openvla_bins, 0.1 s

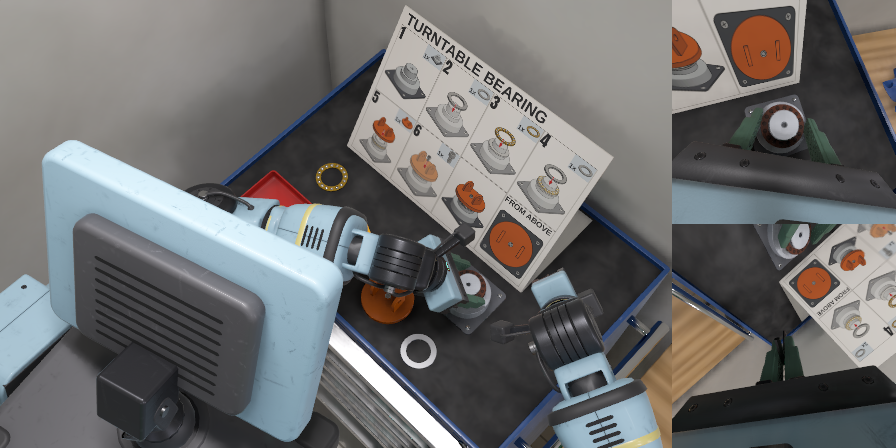R 330 109 1198, 26 -11 96, -44 -90 2, 5. L 218 97 1364, 62 20 76, 27 85 -45, 58. Base. Camera 1332, -6 -45 -89

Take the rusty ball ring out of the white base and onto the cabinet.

128 128 128 128 128 128 1 127 125 122 128 128 128 117 128 128 128
